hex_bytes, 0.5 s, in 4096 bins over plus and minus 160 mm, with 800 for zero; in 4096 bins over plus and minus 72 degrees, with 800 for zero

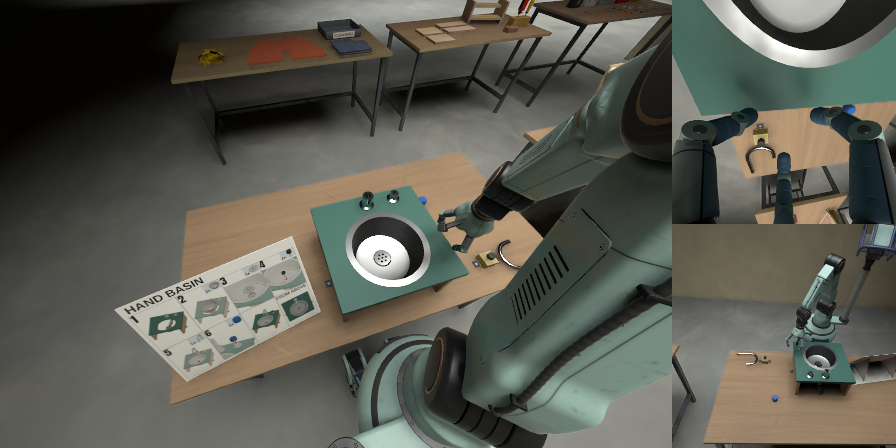R 351 553 346, 7 98 20, 21 -21 95, 68, tips 0 -42 147, 36 21 147, -37 21 146. Base. Camera 784, 0 83 57, 100 0 0

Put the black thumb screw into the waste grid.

28A93D9C87E679E6AF852800800800800800800800800800800800800
